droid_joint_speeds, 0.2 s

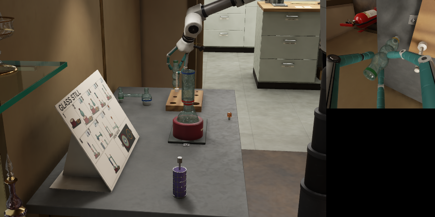R joints 61 75 -83 62 -119 48 124, 533 -762 123, 27 -48 -84, 54 79 -27, 33, tips 0 -22 199, 19 11 199, -21 13 200. Torso joints 450. Base. Camera 510 1367 648, 4 -94 -33, -100 -4 -1

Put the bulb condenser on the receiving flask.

[0.12, 0.10, 0.05, 0.17, 0.00, 0.18, -0.14, 0.90, 0.000, 0.000, 0.000, 0.000, 0.000, 0.000, 0.000, 0.000, 0.000, 0.000, 0.000, 0.000, 0.00]
